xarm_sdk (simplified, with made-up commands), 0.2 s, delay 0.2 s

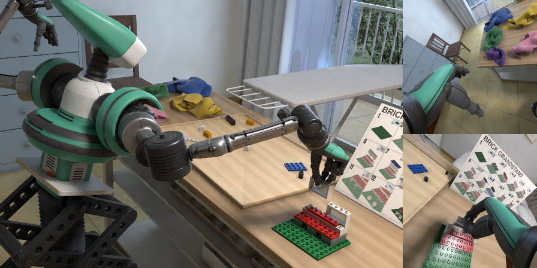R 365 -673 137, 4 3 -100, 97 -24 3, 11, tips 15 32 125, 23 57 126, 6 60 125, -10 43 56, -22 42 51. L 196 471 289, -2 0 -100, -90 -43 2, 96, tips 15 12 123, 21 -106 124, 4 -106 125, -13 -107 122, -28 -104 102. Base. Camera -658 -1230 719, 66 65 -39, 72 -70 5
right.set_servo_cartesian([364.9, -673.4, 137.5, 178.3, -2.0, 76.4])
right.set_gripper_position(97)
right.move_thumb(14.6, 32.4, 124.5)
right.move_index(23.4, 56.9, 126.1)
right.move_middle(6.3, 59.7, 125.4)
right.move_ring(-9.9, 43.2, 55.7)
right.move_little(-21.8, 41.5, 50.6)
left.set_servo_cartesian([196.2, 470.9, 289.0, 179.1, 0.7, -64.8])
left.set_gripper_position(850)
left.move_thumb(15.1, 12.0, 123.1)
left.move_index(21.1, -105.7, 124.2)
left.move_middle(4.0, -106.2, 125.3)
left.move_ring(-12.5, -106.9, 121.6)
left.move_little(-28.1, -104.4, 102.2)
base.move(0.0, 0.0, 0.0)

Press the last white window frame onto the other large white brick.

right.set_servo_cartesian([366.0, -673.0, 109.6, 177.9, -2.3, 76.4])
right.set_gripper_position(0)
right.move_thumb(17.4, 47.9, 120.1)
right.move_index(21.5, 46.5, 122.5)
right.move_middle(6.0, 55.3, 123.7)
right.move_ring(-10.1, 43.5, 55.6)
right.move_little(-21.4, 41.5, 50.6)
left.set_servo_cartesian([196.2, 470.7, 289.1, 179.1, 0.7, -64.8])
base.move(0.1, 0.1, 0.0)
